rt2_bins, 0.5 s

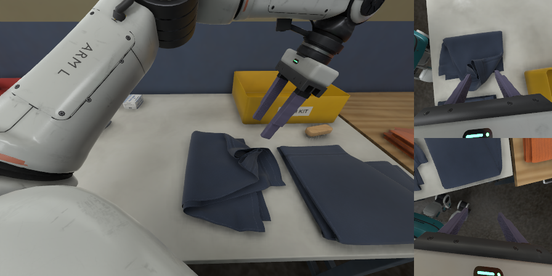R 371 -294 192, 0 0 -100, 25 -97 0, 90. L 494 124 132, -21 29 -94, 80 59 0, 70. Base. Head 36 40. Camera 139 49 363, 62 45 -64, 58 -81 0

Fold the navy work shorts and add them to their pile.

0 128 128 128 128 128 128 76 128 127 143 120 121 128 115 128 128 128 128 128
